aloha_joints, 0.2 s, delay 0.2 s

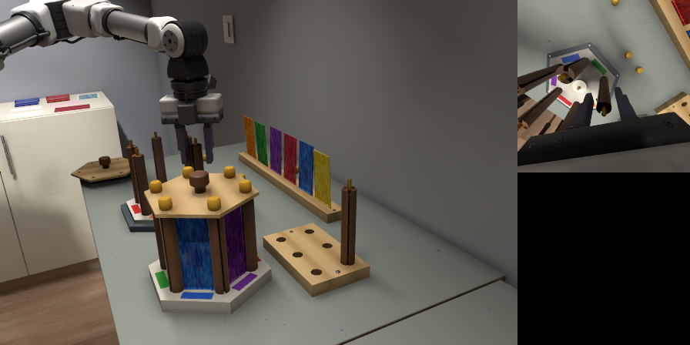R joints -64 104 93 120 79 81 58, 659 29 115, 0 0 -100, 93 -38 0, 38. Torso joints 623. Base. Camera 551 -798 388, 25 90 -35, 96 -29 -5
[-1.118, 1.818, 1.619, 2.092, 1.380, 1.411, 1.007, 0.35, 0.623, 0.000, 0.000, 0.000]

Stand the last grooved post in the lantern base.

[-1.126, 1.840, 1.579, 2.086, 1.341, 1.435, 1.016, 0.35, 0.623, 0.000, 0.000, 0.000]
